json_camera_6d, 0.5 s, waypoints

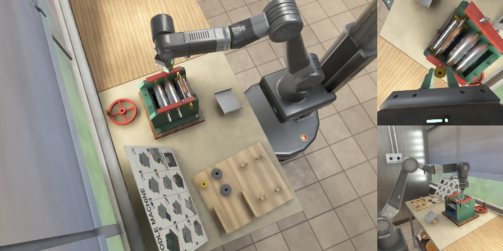R -77 -240 1049, 3 31 95, -40 87 -27, 29. Base. Camera 1144, -3 -31 -95
{"arm": {"position": [-0.077, -0.240, 1.049], "rotation": [0.914, 0.377, -0.150, -0.404, 0.872, -0.274], "gripper": 0.029}, "base": [0.000, 0.000, 0.000]}

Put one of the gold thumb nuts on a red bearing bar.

{"arm": {"position": [-0.076, -0.235, 1.058], "rotation": [0.914, 0.376, -0.151, -0.405, 0.870, -0.282], "gripper": 0.000}, "base": [0.000, 0.000, 0.000]}
